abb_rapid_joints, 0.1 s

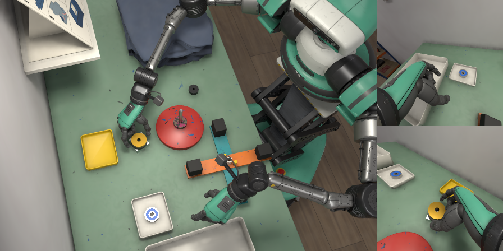R joints 87 45 -83 81 77 -41 44, 670 -136 47, -1 43 -90, 100 5 1, 44, tips 15 6 125, 16 87 126, 6 44 70, -10 40 62, -21 40 57. L joints 80 53 -61 103 51 -71 81, 635 191 153, 18 -38 -91, -90 -43 0, 40, tips 15 -9 125, 15 -85 126, 6 -43 74, -10 -40 66, -22 -39 60. Torso joints 190. Camera 879 400 1369, -26 -33 -91, -84 54 5
T_ROB_R: MoveAbsJ [86.8,44.7,-83.4,80.8,76.6,-40.9,43.6], vmax, fine, tool0;
T_ROB_R: g_MoveTo 44.4;
T_ROB_R: Set_thumb [15.2,6.3,124.7];
T_ROB_R: Set_index [15.5,87.1,125.7];
T_ROB_R: Set_middle [6.4,44.3,70.0];
T_ROB_R: Set_ring [-9.7,40.2,62.3];
T_ROB_R: Set_little [-21.5,39.7,56.7];
T_ROB_L: MoveAbsJ [80.5,53.0,-61.1,102.6,51.5,-71.1,80.5], vmax, fine, tool0;
T_ROB_L: g_MoveTo 39.8;
T_ROB_L: Set_thumb [15.1,-9.2,124.6];
T_ROB_L: Set_index [15.3,-84.6,125.7];
T_ROB_L: Set_middle [6.2,-43.5,74.2];
T_ROB_L: Set_ring [-9.9,-40.4,66.0];
T_ROB_L: Set_little [-21.7,-38.8,59.8];
Set_torso [190.2];

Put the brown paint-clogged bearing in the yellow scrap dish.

T_ROB_R: MoveAbsJ [88.5,46.3,-82.1,82.5,77.3,-43.6,43.9], vmax, fine, tool0;
T_ROB_R: g_MoveTo 43.0;
T_ROB_R: Set_thumb [15.2,7.7,124.7];
T_ROB_R: Set_index [15.5,85.5,125.7];
T_ROB_R: Set_middle [6.5,43.8,73.4];
T_ROB_R: Set_ring [-9.7,40.3,65.6];
T_ROB_R: Set_little [-20.9,39.6,58.7];
T_ROB_L: MoveAbsJ [80.5,53.0,-61.1,102.7,51.5,-71.1,80.5], vmax, fine, tool0;
T_ROB_L: g_MoveTo 40.0;
T_ROB_L: Set_thumb [15.0,-9.3,124.6];
T_ROB_L: Set_middle [6.2,-43.6,74.5];
T_ROB_L: Set_ring [-9.9,-40.6,65.4];
T_ROB_L: Set_little [-21.5,-38.8,59.8];
